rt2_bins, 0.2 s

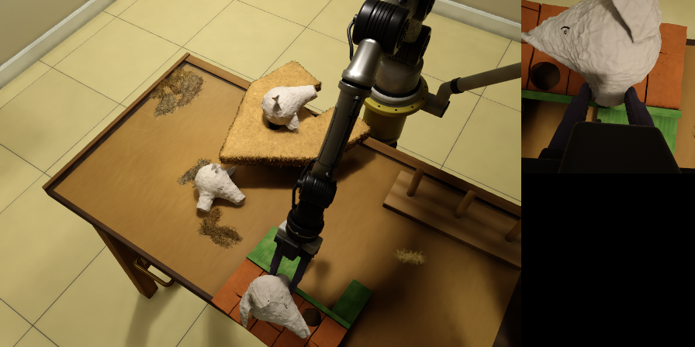R 568 30 60, 46 -2 -89, -2 -100 1, 38. Camera 872 216 983, -45 -33 -83, -56 83 -3

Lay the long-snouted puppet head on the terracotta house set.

0 128 128 124 128 128 128 254
